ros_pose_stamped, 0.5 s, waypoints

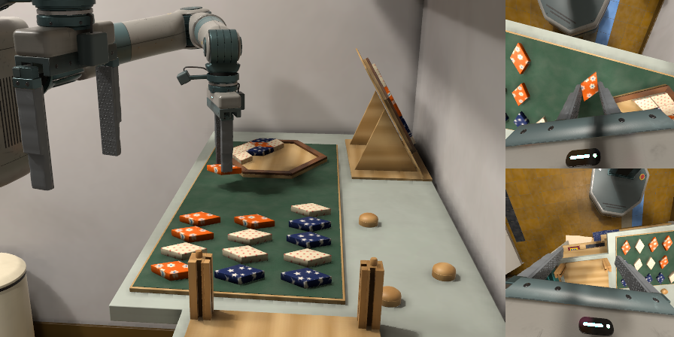R 474 -217 263, 0 0 -100, 0 100 0, 128. L 403 378 69, 0 -1 -100, -61 79 -1, 40. Base. Camera 940 -812 500, -35 88 -32, 93 37 0
right_pose: {position: {x: 0.4744, y: -0.2172, z: 0.2633}, orientation: {x: 0.000, y: -1.000, z: -0.001, w: 0.002}}
right_gripper: {position: 0.1280}
left_pose: {position: {x: 0.4029, y: 0.3779, z: 0.0689}, orientation: {x: 0.321, y: -0.947, z: 0.004, w: 0.002}}
left_gripper: {position: 0.0398}
base: {forward: 0.0000, left: 0.0000, turn_left: 0.000}

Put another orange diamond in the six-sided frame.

right_pose: {position: {x: 0.4744, y: -0.2165, z: 0.2634}, orientation: {x: 0.000, y: -1.000, z: 0.000, w: 0.002}}
left_pose: {position: {x: 0.4091, y: 0.5306, z: 0.0662}, orientation: {x: 0.193, y: -0.981, z: 0.000, w: 0.000}}
left_gripper: {position: 0.0298}
